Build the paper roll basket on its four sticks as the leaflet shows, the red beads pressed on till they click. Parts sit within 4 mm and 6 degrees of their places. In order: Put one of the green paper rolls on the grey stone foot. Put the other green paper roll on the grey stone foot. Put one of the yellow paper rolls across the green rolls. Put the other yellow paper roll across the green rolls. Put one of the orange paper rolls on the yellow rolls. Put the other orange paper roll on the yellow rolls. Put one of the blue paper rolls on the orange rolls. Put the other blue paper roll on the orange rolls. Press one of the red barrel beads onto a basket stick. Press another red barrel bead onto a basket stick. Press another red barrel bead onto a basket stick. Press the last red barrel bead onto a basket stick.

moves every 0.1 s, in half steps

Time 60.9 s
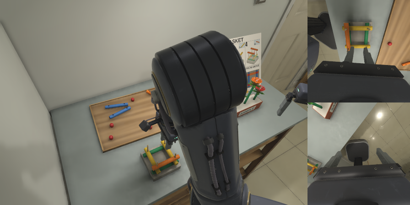C547 R630631363500600500596500472110e647541293 L515656352500600499464501593029e514539298

L491496606500530500500
L491500606502530501500
L491504606503532499500
L491506602503532499500
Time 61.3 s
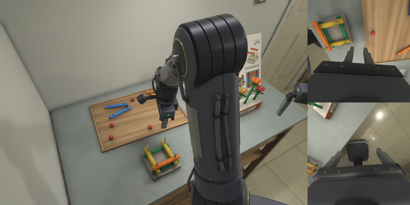C547 R630631363500600500596500472110e647540293 L513657375500600499486501599029e521541319

L491508602502530501500
L492510604500530500500
L492514604500530500500
L491516602502530501500
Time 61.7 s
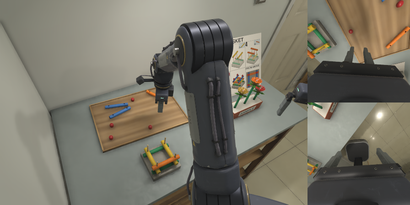C547 R630631363500600500596500472110e647540293 L511660397500600499509501600029e524550336

L491516602503530499500
L492518600503530499500
L492522600502530501500
L491526597502530501500
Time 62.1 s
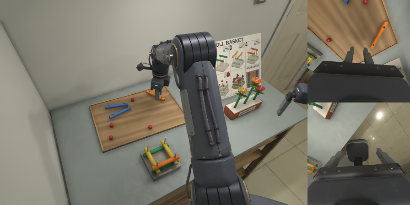C547 R630631363500600500596500472110e647540293 L509665419500600499531501595029e524564351

L492528596502530501500
L493532582502530501500
L494532562503528499500
L496528538503524499500
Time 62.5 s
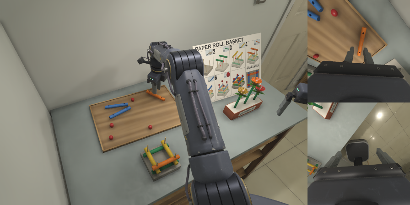C547 R630631363500600500596500472110e647540293 L508672436500600500550500586029e523582363

L499520520502518501500
L502508505
hold
hold
hold
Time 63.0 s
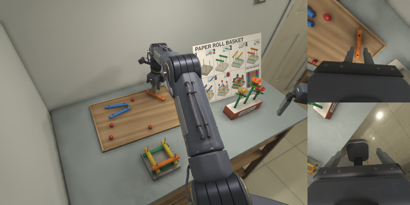C547 R630631363500600500596500472110e647540293 L508674437500600500555500583029e523587365

L501510498
L501524498
L499534497
L499534497
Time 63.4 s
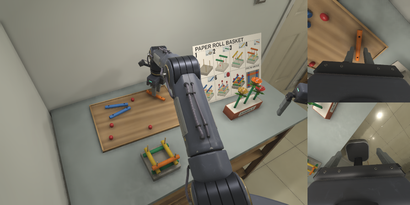C547 R630631363500600500596500472110e647540293 L507679437500600500555500584029e523589366

L501526498
L502514496
L502506496
hold
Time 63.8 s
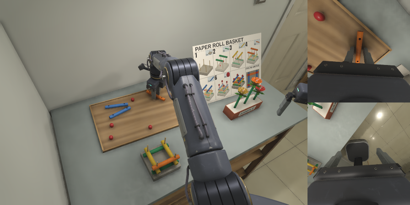C547 R630631363500600500596500472110e647540293 L507683437500600500555500584029e522591367

hold
L501498498500502500496
hold
L501498498500500500500
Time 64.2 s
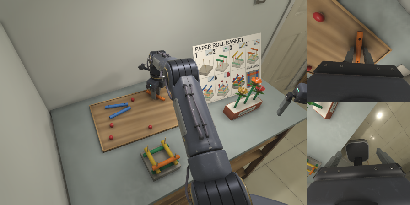C547 R630631363500600500596500472110e647540293 L507683437500600500556500583029e522592367

hold
L502496496
L502496496500500500496
hold
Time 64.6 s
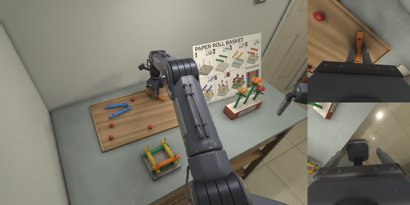C547 R630631363500600500596500472110e647540293 L507683437500600500555500583021e522592367

L501498498500500500496
hold
L502498496500500500496
hold
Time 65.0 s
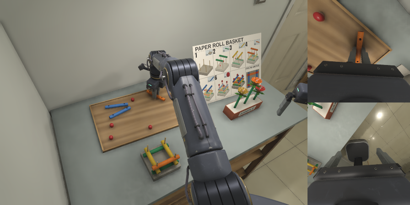C547 R630631363500600500596500472110e647540293 L507683437500600500555500583015e522592367

L501496498502500501496
hold
L501498498500500500496
hold
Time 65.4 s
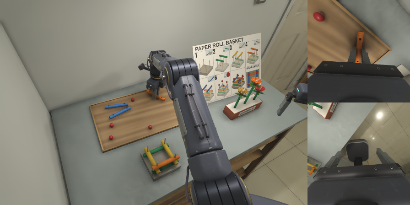C547 R630631363500600500596500472110e647540293 L507683437500600500555500583015e522592367

hold
hold
L502482496
L502464492
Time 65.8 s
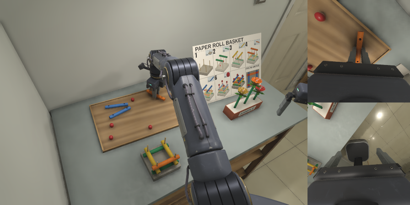C547 R630631363500600500596500472110e647540293 L507681437500600500555500583015e522591367

L502444471500494500500
L500434445500486500500
L501438421500476500500
L501450403500468500500
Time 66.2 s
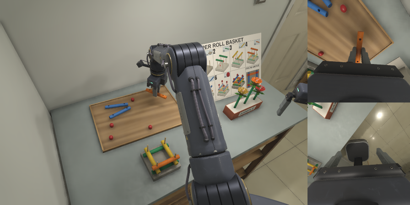C547 R630631363500600500596500472110e647540293 L508669425500600501544500590015e522575359

L502460397500464500500
L502464394498462499500
L500468394498464499500
L500472394498464499500
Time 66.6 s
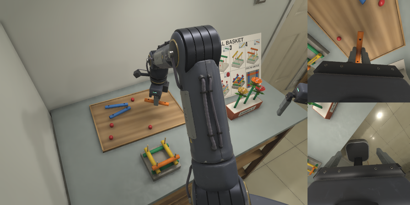C547 R630631363500600500596500472110e647540293 L507662403500600501518499598015e523557344

L501474392500462500500
L502478394499464502500
L500480394497464501500
L500482389498464499500
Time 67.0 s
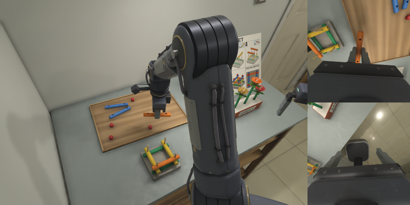C547 R630632363500600500596500472110e647540293 L508658380500600500491500600015e522545328

L500484389498464499500
L501490396500464500500
L501498408500464500500
L501504421498464499500
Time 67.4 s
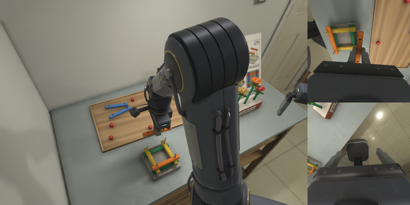C547 R630631363500600500596500472110e647541293 L508657359500600501465499594015e518539309

L500508448497472501500
L500510470499480502500
L500508487500490500500
L501502494
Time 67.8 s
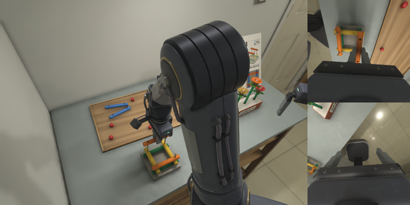C547 R630632363500600500596500472110e647541294 L508659354500600500453500589015e517539305

hold
hold
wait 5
L501502498
L501506498498498499500
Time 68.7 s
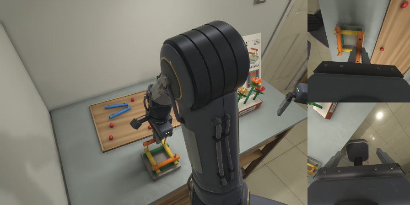C547 R630631363500600500596500472110e647541293 L508659354500600500454500589015e517539306

L501510498
L500512500
L501516498
L502524496
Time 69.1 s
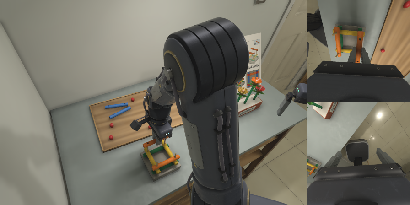C547 R630631363500600500596500472110e647541293 L508662354501600499453501588015e518540310

L502536496
L499542497e504516548
L499536497e500516538
L501520498
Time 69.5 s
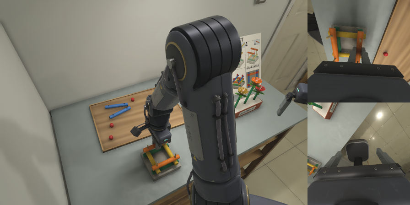C547 R630632363500600500596500472110e647541293 L508670354501600499453501588015e519542319

L501508498
hold
hold
L501498498500500500514
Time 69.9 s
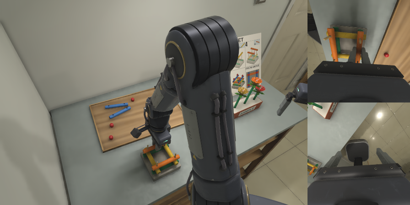C547 R630631363500600500596500472110e647541293 L508671354501600499453501588015e519543320

hold
hold
hold
hold
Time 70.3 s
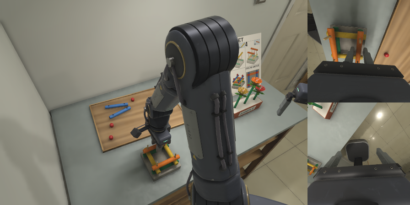C547 R630631363500600500596500472110e647541293 L508671354501600499453501588029e519543320

hold
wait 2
L501484498
L500464500
L494440508
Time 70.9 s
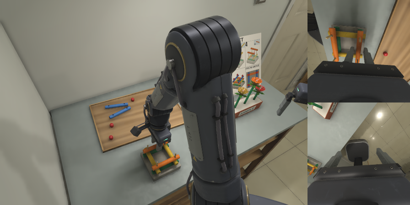C547 R630631363500600500596500472110e647541293 L508668354501600499453501588029e519542316

L483430520499502502500
L464446547499504502500
L446472571500506500500
L438496583500508500500
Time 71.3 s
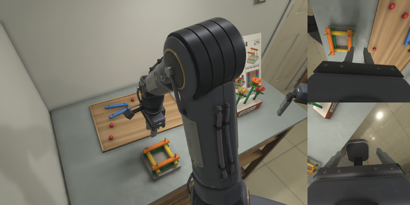C547 R630631363500600500596500472110e647541293 L500657364500600499455501589029e518541314

L435504583502510501500
L434510583502510501500
L436512582502510501500
L435516583502510501500
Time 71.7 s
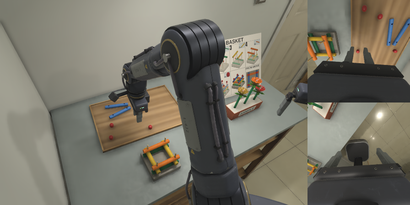C547 R630631363500600500596500472110e647541293 L486659382500600499462501592029e517549332

L436518582502510501500
L435522583502508501500
L437524584502508501500
L440526579502510501500
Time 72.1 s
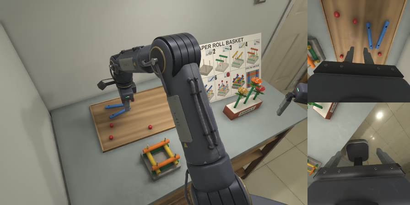C547 R630631363500600500596500472110e647541293 L472664400500600499468501595029e512564347

L441530577502510501500
L448532568502510501500
L458532554502508501500
L472526535502506501500
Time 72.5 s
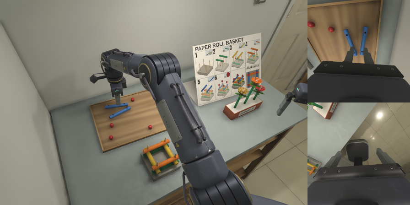C547 R630631363500600500596500472110e647541293 L461671415500600499475501597029e505583356

L486520518502506501500
L495510504
hold
hold
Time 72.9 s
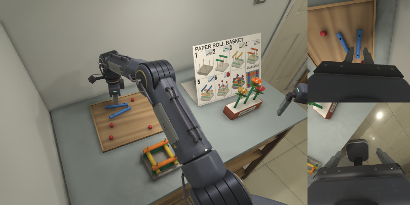C547 R630631363500600500596500472110e647541293 L459674417500600500478500597029e503588358

hold
L501508498
L501522498
L501532498
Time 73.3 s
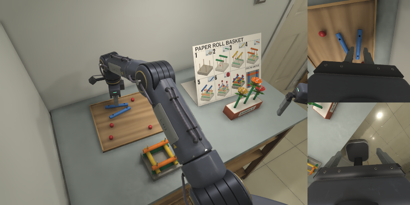C547 R630631363500600500596500472110e647541293 L459676417500600500477500597029e503589358

L501534498
L502528496
L501516498
hold
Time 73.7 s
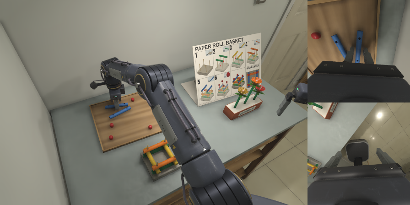C547 R630631363500600500596500472110e647541293 L459683417500600500477500597029e502592359

hold
L502498496500500500496
hold
hold
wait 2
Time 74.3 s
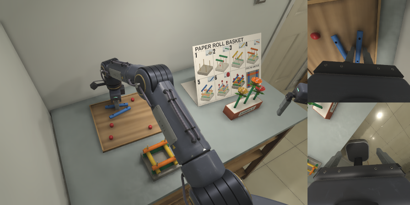C547 R630631363500600500596500472110e647541293 L459683417500600500477500597025e502593360

L501496498502500501496
hold
L501496498500500500496
L501498498
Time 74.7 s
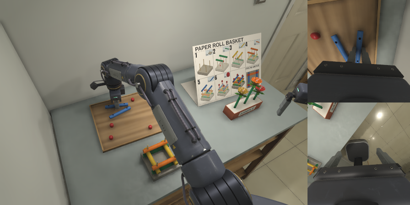C547 R630631363500600500596500472110e647541293 L459683417500600500477500597017e502592359

L501498498500500500496
L502498496
L502498496500500500496
hold
L501498498500500500496
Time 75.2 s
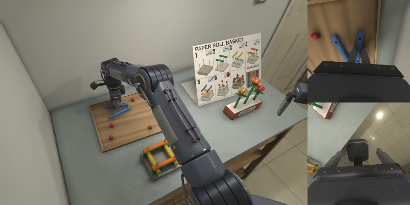C547 R630631363500600500596500472110e647541293 L459683417500600500477500597015e502593360

hold
hold
L502482496
L506466494
L517452480502506501500
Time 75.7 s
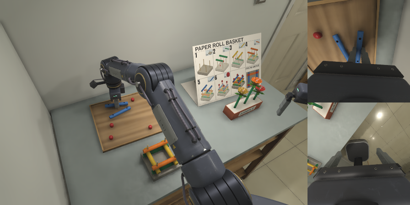C547 R630631363500600500596500472110e647541293 L459681417500600500477500597015e503590359

L534444461500514500500
L549448447500524500500
L555458439500530500500
L560464434500534500500
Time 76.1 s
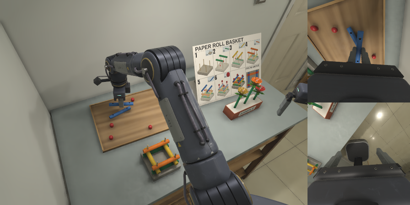C547 R630631363500600500596500472110e647541293 L468670407499600501493499600015e508572351

L560466434498536499500
L562468431498538499500
L559472432498536499500
L561474433498536499500
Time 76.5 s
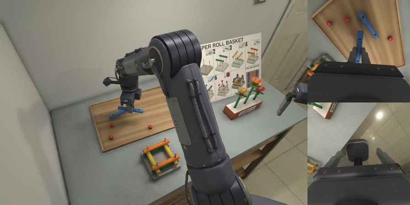C547 R630631363500600500596500472110e647541293 L481664393500600501520499598015e512557339

L561474433500536500500
L561476433500536500500
L562478431500536500500
L561480433498534499500
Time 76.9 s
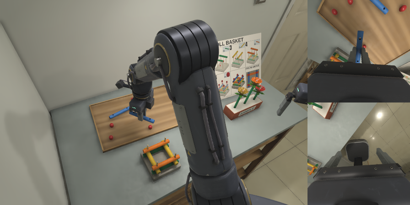C547 R630631363500600500596500472110e647541293 L494659379500600501545499589015e515547325

L562480431498534499500
L562482431500536500500
L563484429500536500500
L562488431498536499500
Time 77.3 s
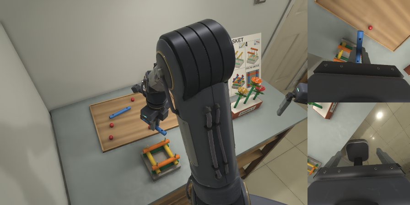C547 R630631363500600500596500472110e647541293 L505656367500600501564499576015e515541310

L562494431497536501500
L556502437500536500500
L549508447500534500500
L532514465498528499500
